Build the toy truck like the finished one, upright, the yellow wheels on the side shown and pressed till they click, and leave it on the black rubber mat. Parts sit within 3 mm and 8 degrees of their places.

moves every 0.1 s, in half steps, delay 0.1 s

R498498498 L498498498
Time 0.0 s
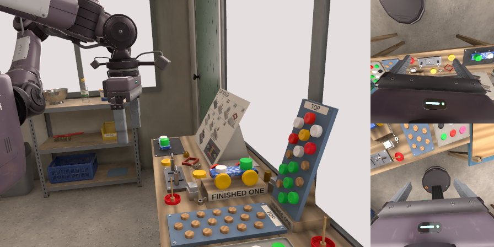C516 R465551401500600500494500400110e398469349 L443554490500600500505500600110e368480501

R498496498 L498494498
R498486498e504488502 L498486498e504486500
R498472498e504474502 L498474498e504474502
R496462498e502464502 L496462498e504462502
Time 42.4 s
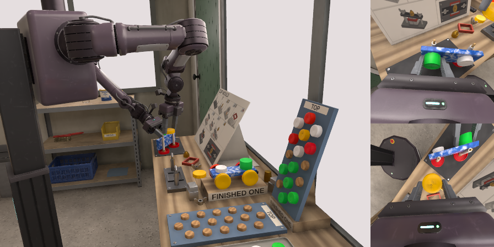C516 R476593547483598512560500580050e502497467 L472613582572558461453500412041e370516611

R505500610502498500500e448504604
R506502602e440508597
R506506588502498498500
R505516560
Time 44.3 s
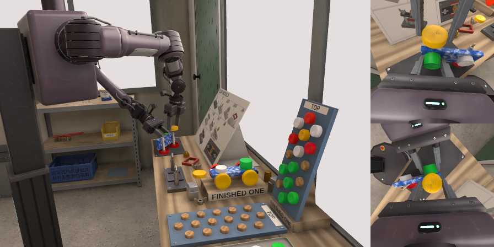C516 R478600579484598513559499581050e483503500 L472613582572558461452500412041e370516611

R498510496
R498506496
hold
hold
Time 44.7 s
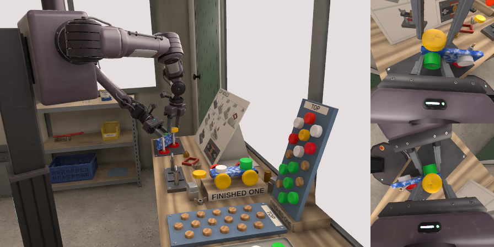C516 R478602579484598513559499581050e483505500 L472613582572558461452500412041e370516611

hold
R500502496
R500508496
R498510496
R498512496
R498516496
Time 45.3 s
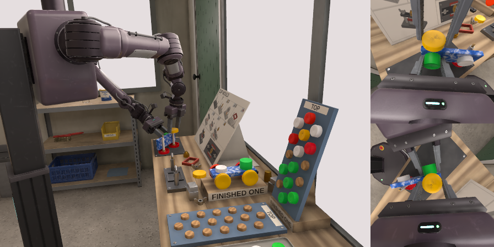C516 R478603579484598513559499581050e482505500 L472613582572558461453500412041e370516611

R498520496
R498522496
hold
R498524494
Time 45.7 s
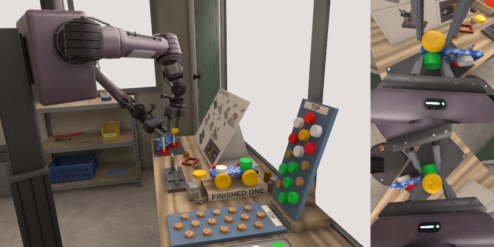C516 R478603579483598513559499581050e482506501 L472613582572558461453500412041e370516611

hold
hold
R498510496
R500500496498500500510
R500498496
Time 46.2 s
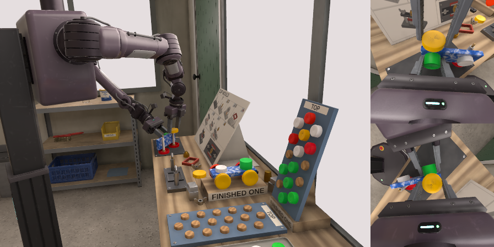C516 R478603579483598513559499581050e482506501 L472613582572557461453500412041e370516611

hold
hold
hold
hold
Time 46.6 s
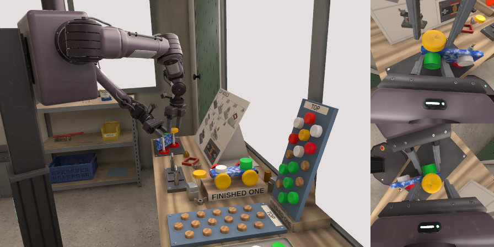C516 R478603579483598512559500581060e482505500 L472613582572558461452500412041e370516611

R498498496498500496500
R496488496485500481500
R496478496475500467500
R496476498481500475500
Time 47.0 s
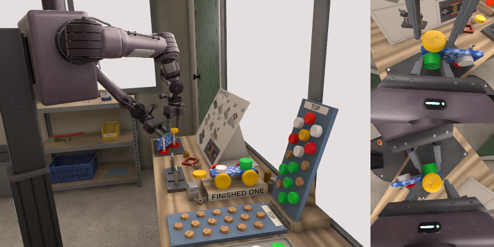C516 R478601579492600505559500581060e478504504 L472613582572558461452500412041e370516611

R496482498494500490460
hold
R504498492
hold
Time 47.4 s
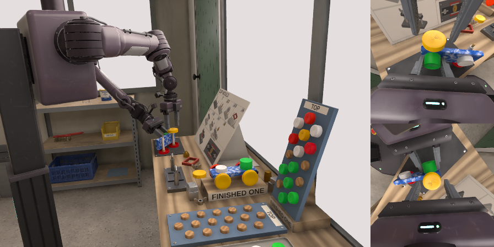C516 R478599579500600499559500581060e471502509 L472613582572558461452500412041e370516611

hold
hold
hold
hold
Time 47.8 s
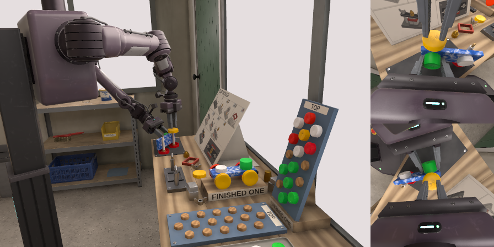C516 R478599579500600499559500581020e471502509 L472613582572557461452500412041e370516611

R500500494
R500504494
R500510494
R498512494
R498510496
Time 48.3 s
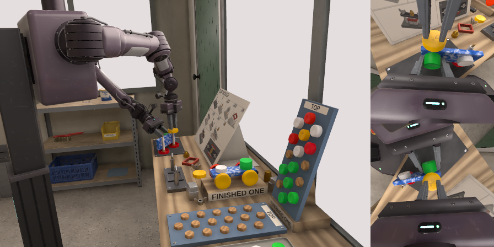C516 R478600579500600499559500581020e471503510 L472613582572558461452500412041e370516611

R498512494
R500516494
R500520494
R498524494
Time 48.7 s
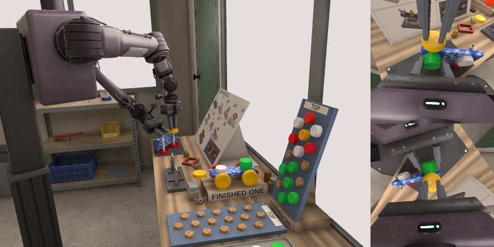C516 R478601579500600500559500581020e470504510 L472613582572558461453500412041e370516611

R498526494
R498528494
hold
hold
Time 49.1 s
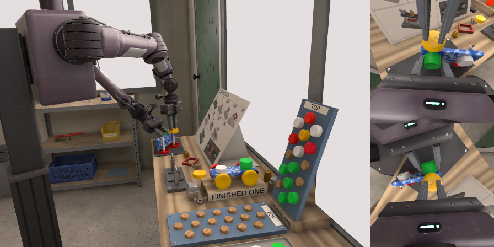C516 R478601579500600500559500581020e469504510 L472613582572558461453500412041e370516611

R498530494
hold
R498532494
hold
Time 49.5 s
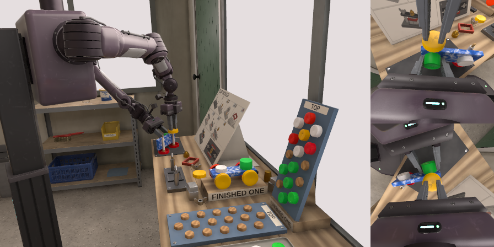C516 R478601579500600500559500581020e468505511 L472613582572558461453500412041e371516611

hold
R500502494500502502500
R502474490500508502540
R509458468500516500540
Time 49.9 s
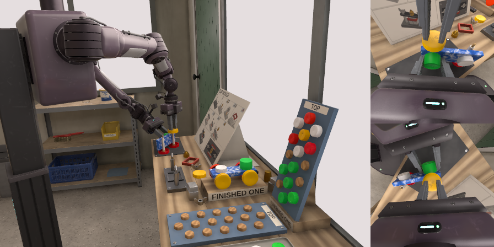C516 R478600579499600499560501580020e469504510 L472613582572558461452500412041e370516611

R515454435502522500540e576458445
R526470405502528500540e589468422 Le504500500
R533488389500530500540
R533502385500528500500
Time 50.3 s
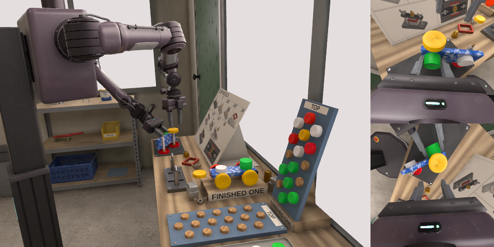C516 R483594564500600500574500568052e485496498 L472613581572558461452500412041e371515611

R535498386500528500500
R535502384498528502500
R535502384498528502500e542498398
R535500384500530500500e532494395
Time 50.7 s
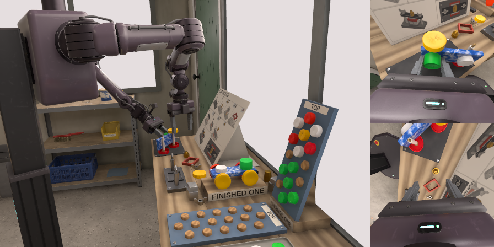C516 R491593539500600500587500550070e500496474 L472613582572558461452500412041e370516611

R537500384500530500500e522496395
R537500384498528500500e514496395
R535500386498528500500
R532500395500526500500
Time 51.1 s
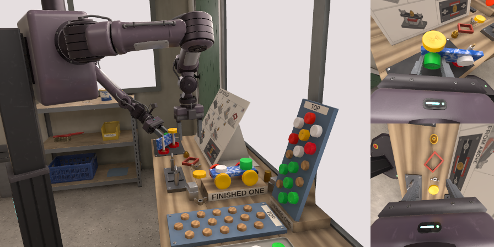C516 R500593514500600500596500529070e505495450 L472613582572558461452500412041e370516611

R528500409500524500500
R521500435500516500500
R512500461500510500500
R505500482
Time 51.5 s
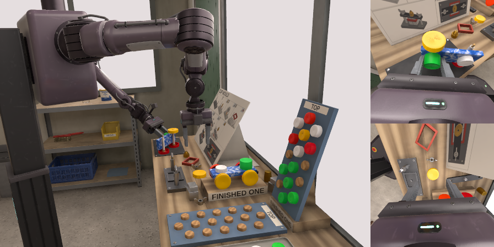C516 R505594497500600501599500514070e504496430 L472613581572558461452500412041e370516611

hold
hold
hold
hold
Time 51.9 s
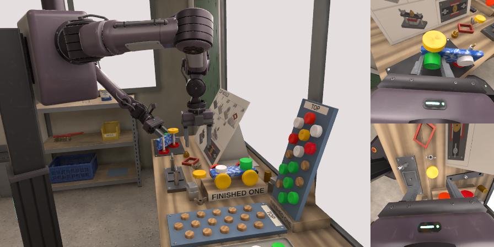C516 R506594496500600500599500513070e503496428 L472613582572558461452500412041e370516611

hold
R498498500
hold
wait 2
R498510498500500500496
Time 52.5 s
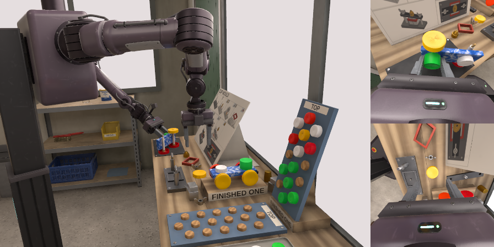C516 R506594496500600500599500513070e503496428 L472613582572558461452500412041e370516611

R498526498
R498548494
R500568492e505522524
R500582494e505528528
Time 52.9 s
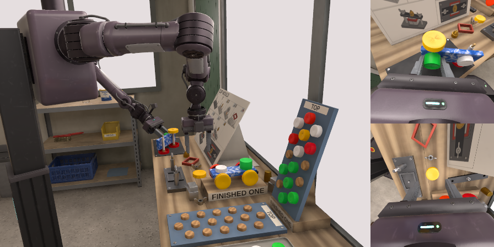C516 R506602495499600500599501513066e503498429 L472613582572558461452500412041e370516611

R500582494e503536528
R498570494500500500500e501536522
R498552496
R498536498
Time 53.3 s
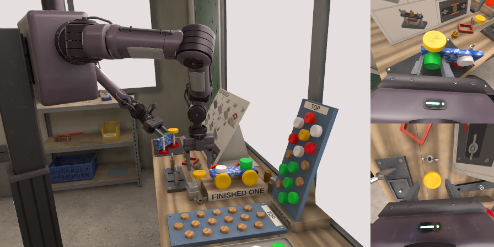C516 R506618495499600499599501513066e504505434 L472613582572558461452500412041e370516611

R498522498
R496510500
R498502500
hold
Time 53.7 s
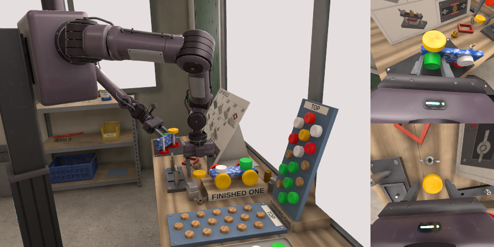C516 R506623495499600500599501513066e504508436 L472613582572558461452500412041e370516611

R500498498500500500460
R498498498500500500460
R498498498500500500460
R498500498500500500460
R500500498500500500460
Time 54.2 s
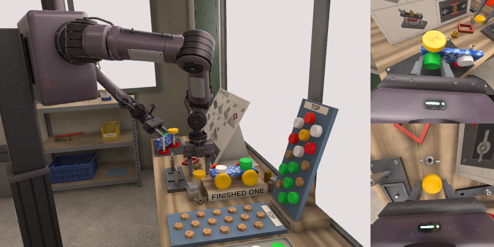C516 R506623495499600500599501513050e504508435 L472613582572558461452500412041e370516611

R498500498500500500490
R498500498500500498490
R498500498500500500490
hold
hold
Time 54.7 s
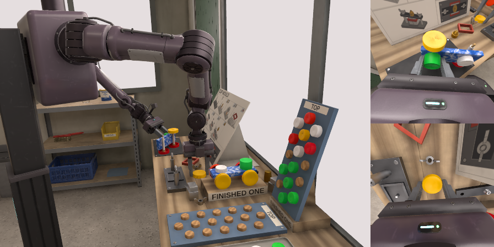C516 R506623495500600500599500513050e504508435 L472613582572558461452500412041e370516611

hold
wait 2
R500484500500496500500
R500464500500492500500
R498434500500484498500
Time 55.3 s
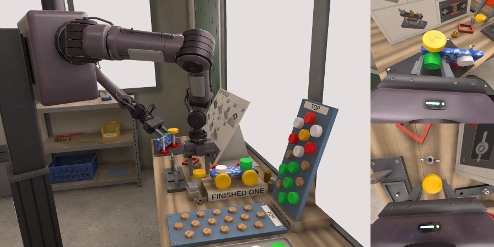C516 R506622495499600499599501514050e504508435 L472613582572558461452500412041e370516611

R496408500500474498500
R489392514500466500500e502446492
R477394531500462500500e503446516
R459426564498460500500e509466560
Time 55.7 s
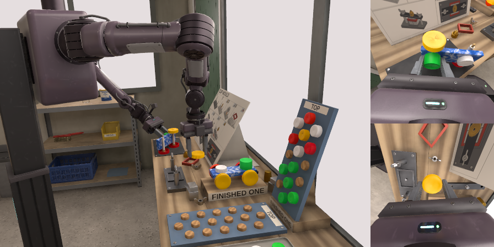C516 R504600497500600500593500536050e504499431 L472613581572558461452500412041e370516611

R442464591498462500500e510486598
R434486605498464500500e505494618
R434494609500466500500e495498622
R432500605502466500500
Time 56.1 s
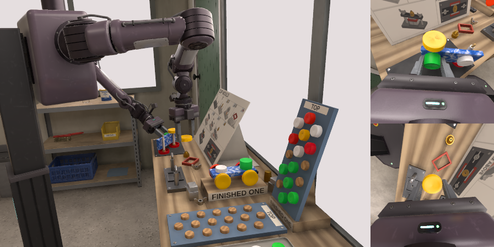C516 R492593517500600499579500561050e505493449 L472613582572558461452500412041e370516611

R432500603502466500500
R434498603500466500500
R434498603500466500500
R438502597502468500500e446502602
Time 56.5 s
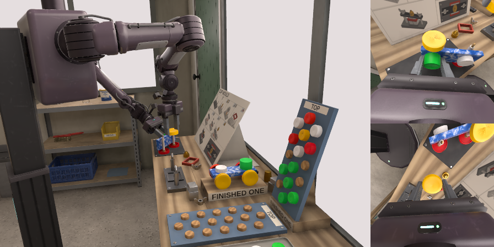C516 R478593541501600499561501579050e500495474 L472613582572558461452500412041e370516611

R445506584502470500500
R462516560502480500500
R475526535502490500500
R491524512
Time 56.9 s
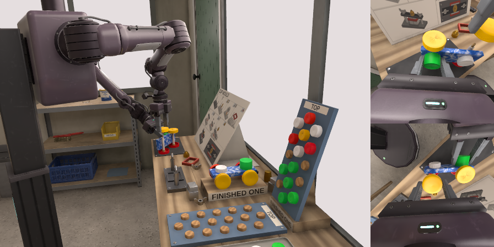C516 R467596558501600499545501589050e489496493 L472613582572557461453500412041e370516611

R498514500
R500506496
hold
hold
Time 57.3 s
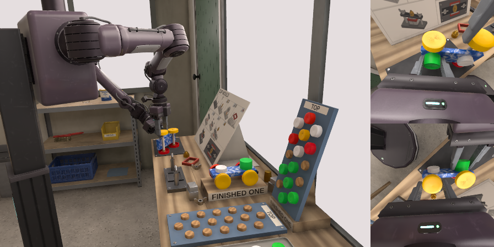C516 R467599559501600500544500590050e488498495 L472613582572558461452500412041e370516611

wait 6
R500498496
hold
hold
R500502496
R500506496
R500510496
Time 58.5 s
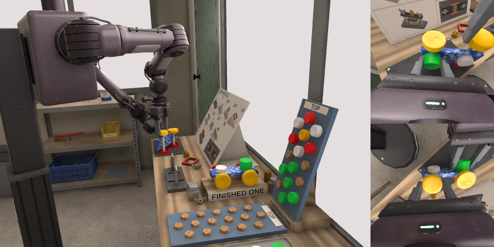C516 R467599558501600500544500590050e488499495 L472613582572558461452500412041e370516611

R500510498
R500510498
R498510496
R498506496
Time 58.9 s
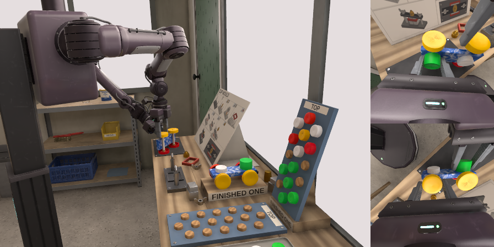C516 R467602559501600500545500590050e487500495 L472613582572558461452500412041e370516611

hold
hold
R500498496500500500510
hold
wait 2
